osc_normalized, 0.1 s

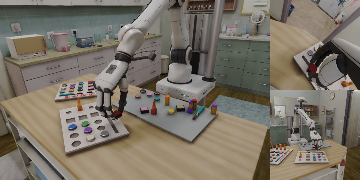R 718 68 67, -1 1 -100, 100 -1 -1, 29, tips 21 42 176, 34 93 178, 9 92 178, -14 60 79, -31 60 72. Base. Camera 1120 524 421, -69 -60 -40, -65 76 -3

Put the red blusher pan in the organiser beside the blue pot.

[0.078, -0.126, 0.000, 0.001, 0.000, -0.072, 0.78, 0.000, 0.000, 0.000, 0.000, 0.000, 0.000, 0.000, 0.000, 0.000, 0.000, 0.000, 0.000, 0.000, 0.000, 0.000, 0.000, 0.000, 0.000]
